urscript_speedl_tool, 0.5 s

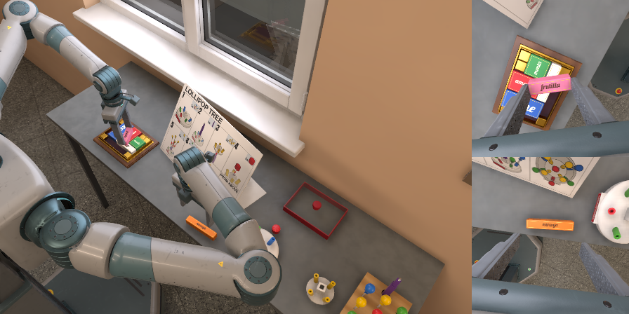R -111 1069 597, 0 100 0, 76 0 -65, 103. L -401 1095 941, 0 100 0, -16 0 -99, 70. Base. Camera 1208, 1 80 61, 100 -1 0

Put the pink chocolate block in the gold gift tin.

speedl(in_tool([0.000, -0.001, 0.000, 0.00, 0.00, 0.00]), a=5) # right
rq_move(51) # right
speedl(in_tool([-0.158, -0.114, 0.039, 0.01, 0.00, 0.78]), a=5) # left
rq_move(144) # left
set_base([0.000, 0.000, 0.000])
